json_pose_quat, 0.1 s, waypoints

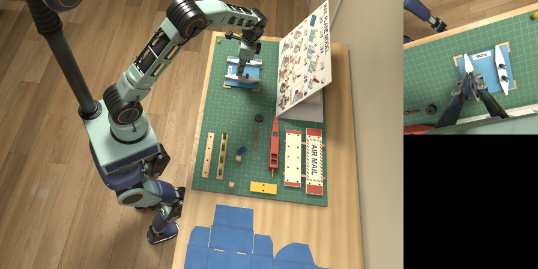R 543 92 948, -10 7 -99, 56 83 0, 11. Base. Camera -35 -756 2176, 21 45 -87, 90 -44 -1
{"arm": {"position": [0.543, 0.092, 0.948], "rotation": [0.056, -0.293, -0.954, -0.018], "gripper": 0.011}, "base": [0.000, 0.000, 0.000]}

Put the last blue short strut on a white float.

{"arm": {"position": [0.542, 0.092, 0.946], "rotation": [0.055, -0.290, -0.955, -0.018], "gripper": 0.008}}
